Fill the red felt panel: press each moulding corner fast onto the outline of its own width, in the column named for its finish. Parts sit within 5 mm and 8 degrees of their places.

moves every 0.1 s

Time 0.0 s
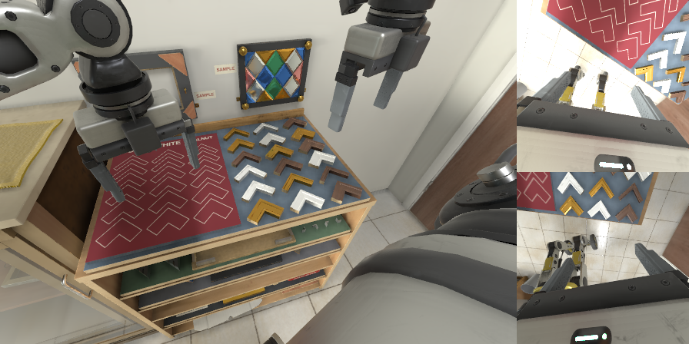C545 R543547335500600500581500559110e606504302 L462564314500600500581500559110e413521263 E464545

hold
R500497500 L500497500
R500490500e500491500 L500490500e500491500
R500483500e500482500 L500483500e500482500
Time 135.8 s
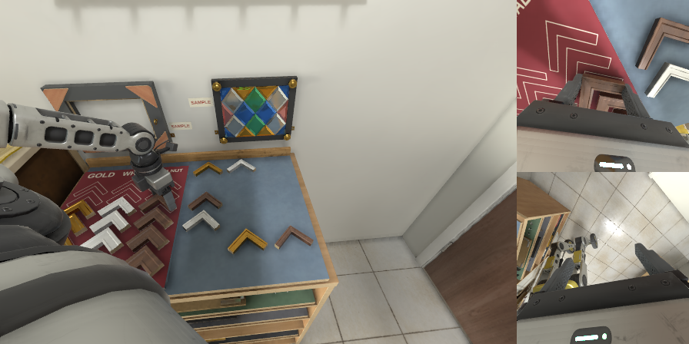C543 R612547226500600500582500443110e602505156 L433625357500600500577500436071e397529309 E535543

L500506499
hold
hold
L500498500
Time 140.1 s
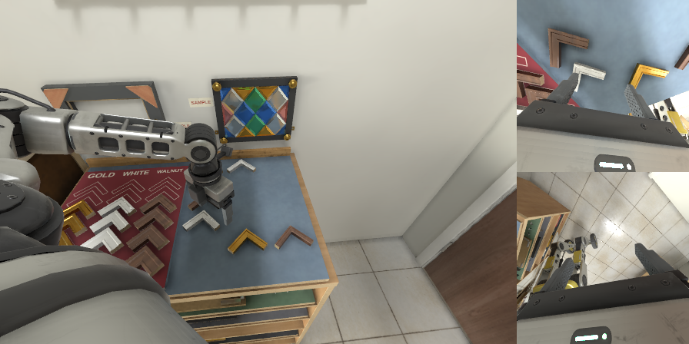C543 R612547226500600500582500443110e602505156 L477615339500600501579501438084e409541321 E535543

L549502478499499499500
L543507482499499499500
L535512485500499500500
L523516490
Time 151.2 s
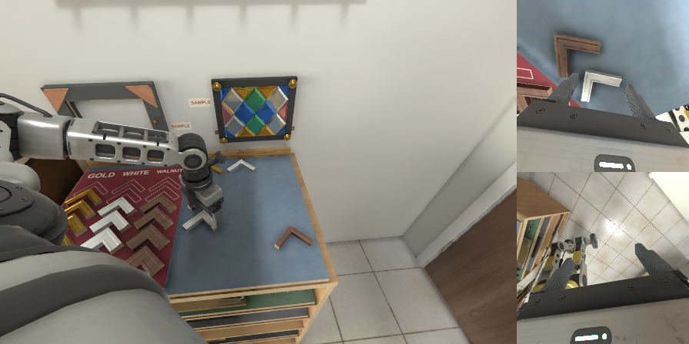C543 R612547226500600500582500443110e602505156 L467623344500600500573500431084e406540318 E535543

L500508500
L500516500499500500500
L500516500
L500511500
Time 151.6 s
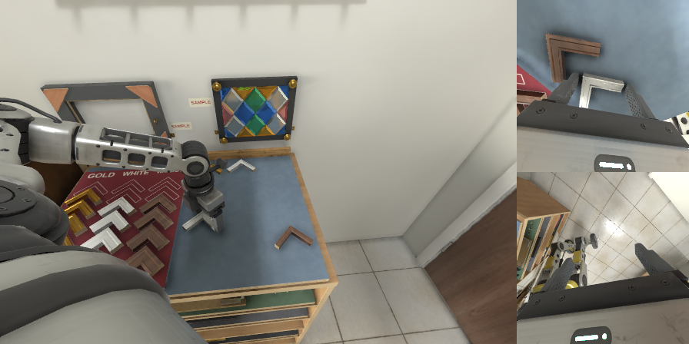C543 R612547226500600500582500443110e602505156 L467629344500600499573500431084e407542319 E535543

L500506500
hold
hold
L500499500500500500477
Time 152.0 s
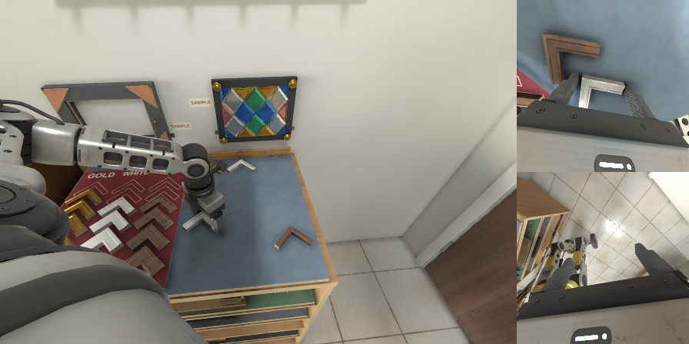C543 R612547226500600500582500443110e602505156 L467630344500600499572500431084e407543319 E535543

hold
hold
hold
L500499501
L498490501
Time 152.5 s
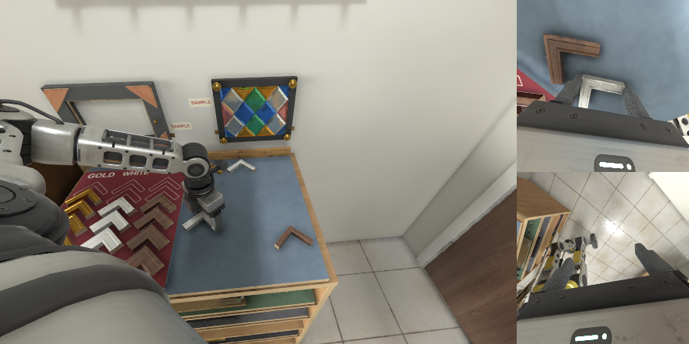C543 R612547226500600500582500443110e602505156 L467629344500600499572500431071e407543319 E535543

L495479502
L487471504
L477470508500499500500
L464478512
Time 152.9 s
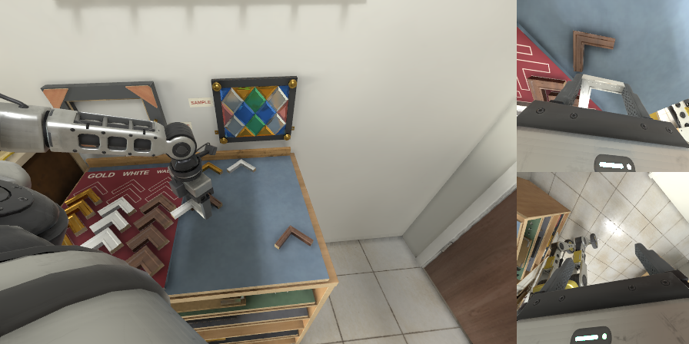C543 R612547226500600500582500443110e602505156 L461618346500600500573500432071e402535315 E535543

L454488516500499500500
L449495518500498500500
L448499518500498500500
L448501518500498500500e491490487
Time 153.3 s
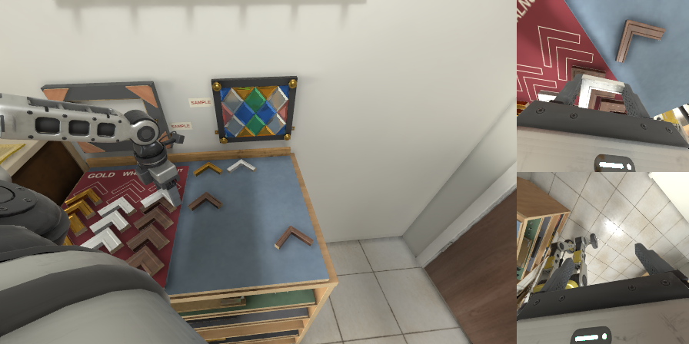C543 R612547226500600500582500443110e602505156 L437615354501600499575499434071e396526307 E535543

L448501518500498501500
L448500519501498500500
L448501518500498500500
L455503516
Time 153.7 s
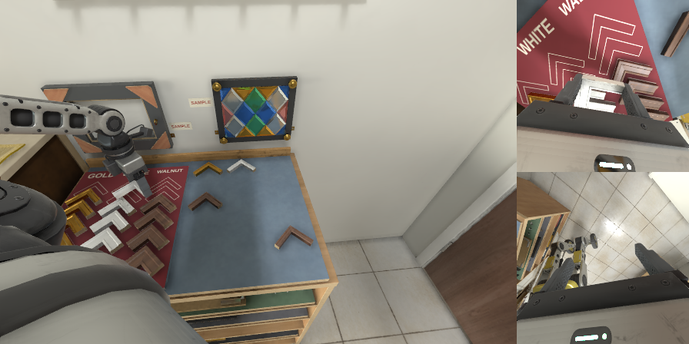C543 R612547226500600500582500443110e602505156 L415616362501600500577499436071e394524304 E535543

L463507513500499501500
L473511509
L483513505
L492510503
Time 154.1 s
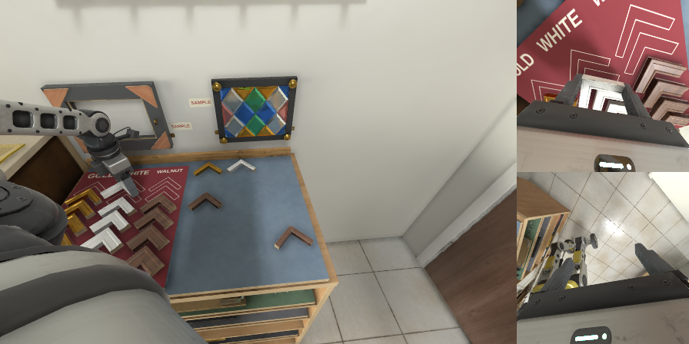C543 R612547226500600500582500443110e602505156 L404620365500600499577499437071e395526306 E535543

L498506501
hold
hold
hold
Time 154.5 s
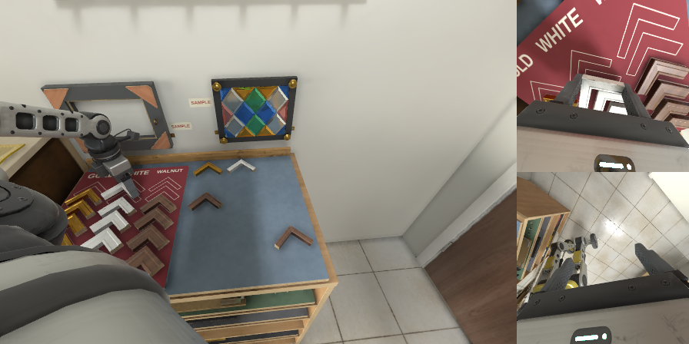C543 R612547226500600500582500443110e602505156 L404621366500600500577500436071e395526306 E535543

L500506501500499500500
L500512501
L500513500
L501510500500500500510
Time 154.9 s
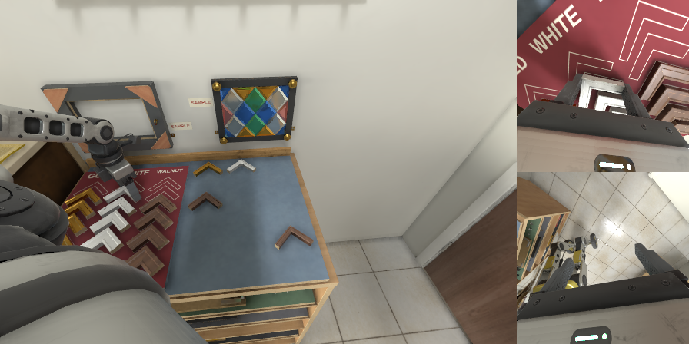C543 R612547226500600500582500443110e602505156 L404626366500600500578500437071e396528308 E535543

L501506500
hold
hold
L500498500
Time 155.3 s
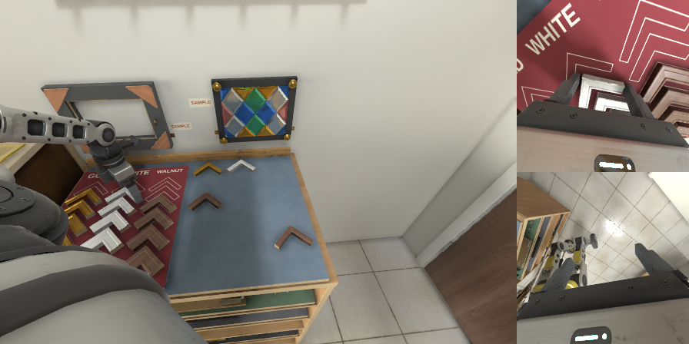C543 R612547226500600500582500443110e602505156 L404627366500600499578500437081e396529309 E535543

L500491500
L499485500501501500500
L499488500
L500495500
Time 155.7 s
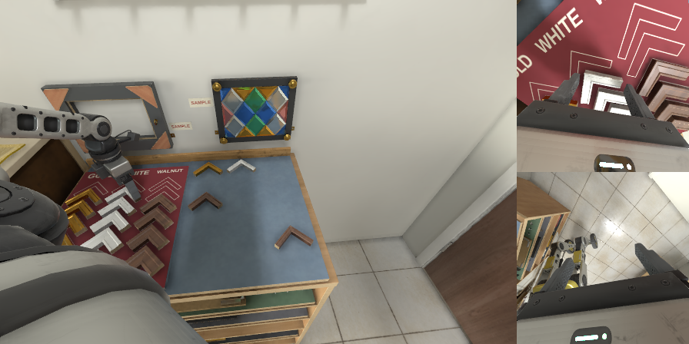C543 R612547226500600500582500443110e602505156 L404622366500600500577500436081e395527307 E535543

L500499500
hold
L500500500500500500460
L500500500
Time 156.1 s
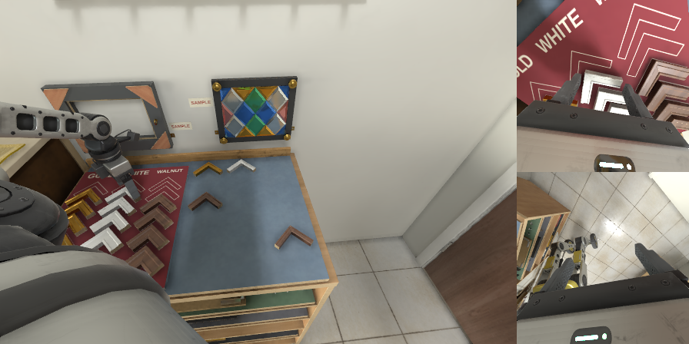C543 R612547226500600500582500443110e602505156 L404622366500600500577500437076e395526306 E535543

hold
hold
hold
L500504500
L500507500
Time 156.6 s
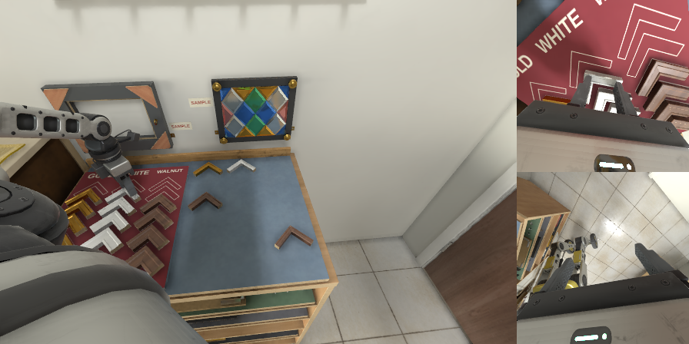C543 R612547226500600500582500443110e602505156 L404623366500600500577500436041e395527307 E535543

L500505500
L500502500
L500501500
L500501500
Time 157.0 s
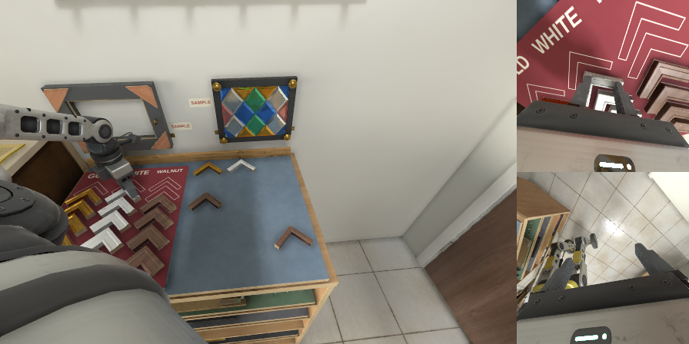C543 R612547226500600500582500443110e602505156 L404624366500600500577500437041e396527307 E535543

L500501500
L500502500
hold
L500503500
L500506500
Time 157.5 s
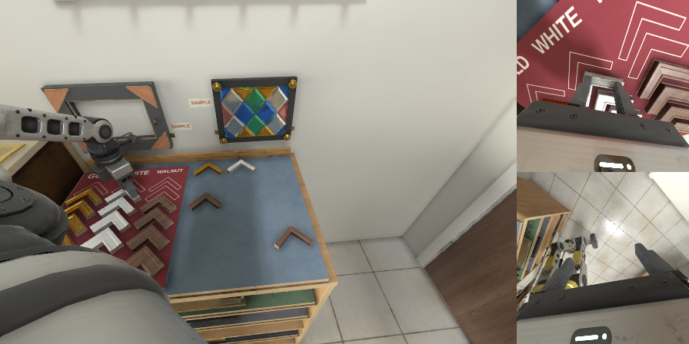C543 R612548226500600500582500443110e602506156 L404624366500600501577500437041e396527308 E535543

L500510500
hold
L500511500499500500500
hold
hold
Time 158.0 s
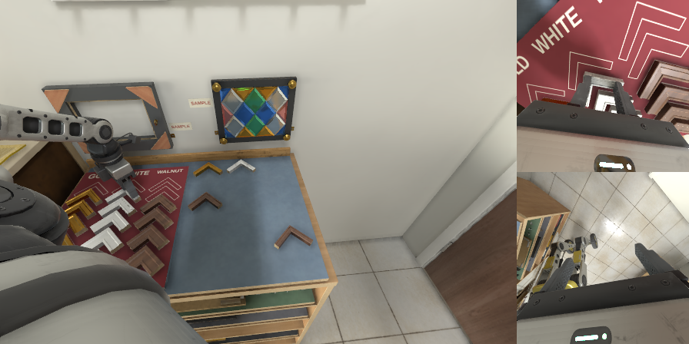C543 R612548226500600500582500443110e602506157 L404624366500600501577500437041e396528308 E535543

L500500500
L501489500
L506481500
L512480498
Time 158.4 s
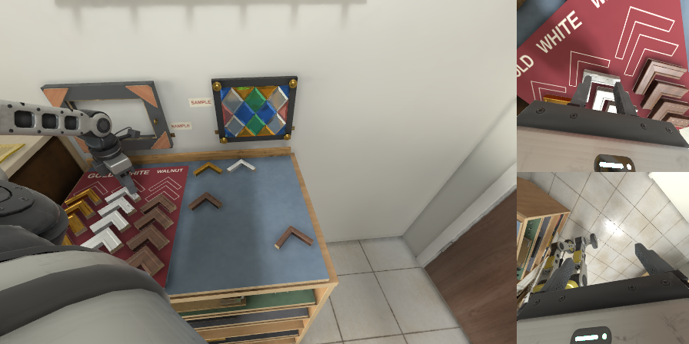C543 R612547226500600500582500443110e602505156 L406619366500600500577500437041e395526306 E535543

L523485498
L533489499500500500540
L541494498500500500540
L547498497500500500532
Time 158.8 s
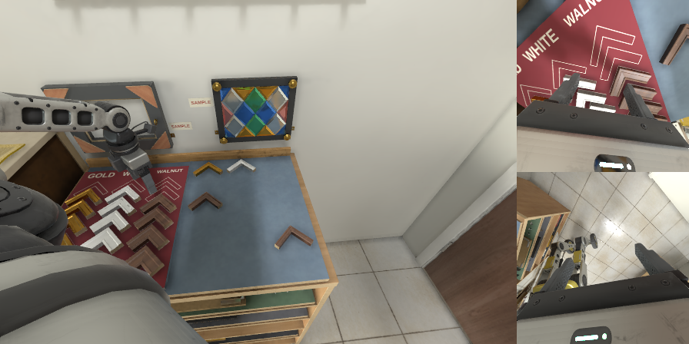C543 R612547226500600500582500443110e602505156 L421615365500600500577500437084e395525306 E535543

L549500497
L549501497
L548501497
L548500497
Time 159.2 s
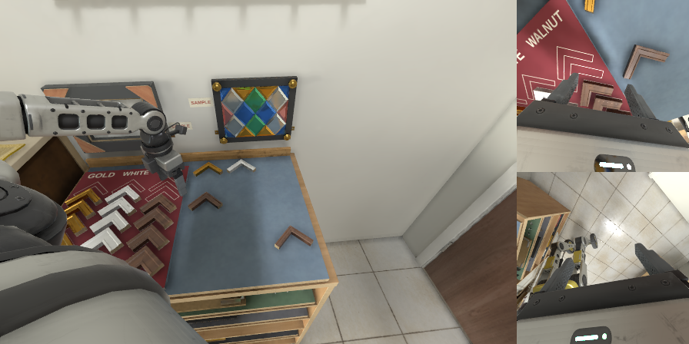C543 R612547226500600500582500443110e602505156 L442615363500600500577500437084e399531312 E535543

L548501496
L547503497
L541507498
L533513498e518514515
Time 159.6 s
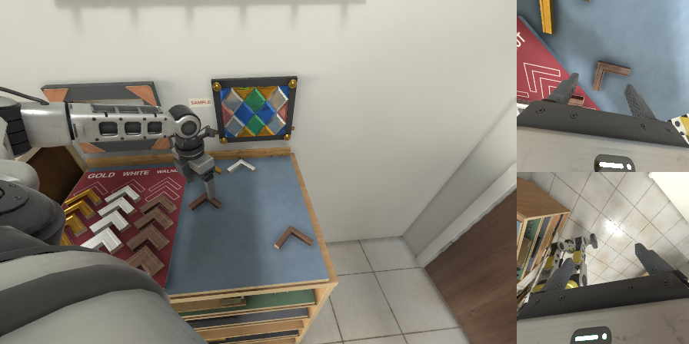C543 R612547226500600500582500443110e602505156 L462617362500600500577500437084e406539319 E535543

Re498497500 L521516498
L512514499
L504511499
L501506500
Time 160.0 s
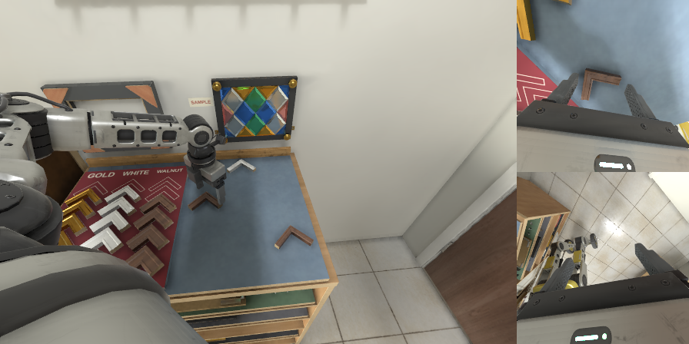C543 R612547226500600500582500443110e601504156 L466623362500600500577500437084e411542323 E535543

L500502500
hold
hold
L500509501500501500500
L500516501
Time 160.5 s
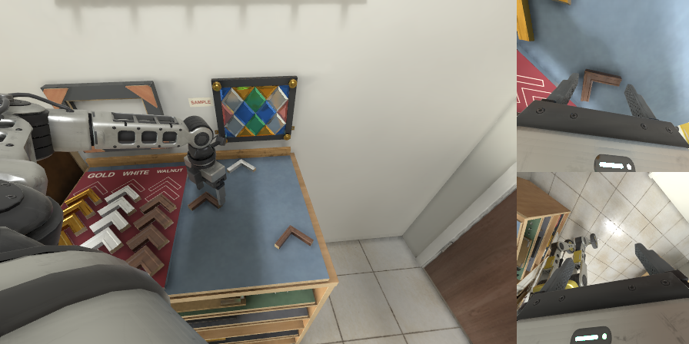C543 R612547226500600500582500443110e601504156 L466624362500600500577500436084e411543323 E535543

L500516500
L500511500
L500506500
hold
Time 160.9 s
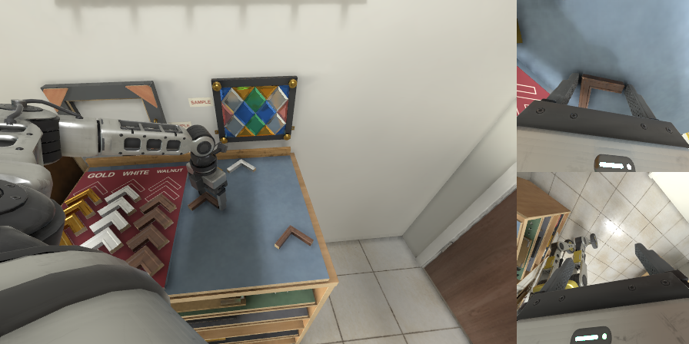C543 R612547226500600500582500443110e601504156 L466629362500600500577500436084e413545323 E535543

hold
L500500500500500500477
hold
hold
